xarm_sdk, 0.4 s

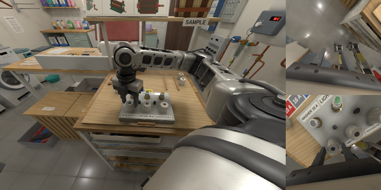R 371 -203 96, 0 0 -100, -91 -41 0, 50. L 363 191 143, 0 0 -100, -32 -95 0, 50. Base. Head -40 41. Camera 104 -54 404, 57 -48 -66, -64 -76 0
right.set_servo_cartesian([370.7, -203.0, 95.6, -180.0, 0.0, -65.7])
right.set_gripper_position(390)
left.set_servo_cartesian([363.2, 191.1, 142.9, 180.0, 0.1, -18.5])
left.set_gripper_position(390)
base.move(0.0, 0.0, 0.0)
head.move(-40.2, 41.4)

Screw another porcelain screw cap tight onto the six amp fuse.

right.set_servo_cartesian([386.0, -260.7, 131.6, -180.1, 0.8, -42.6])
left.set_servo_cartesian([363.1, 191.1, 142.9, 180.0, 0.1, -18.5])
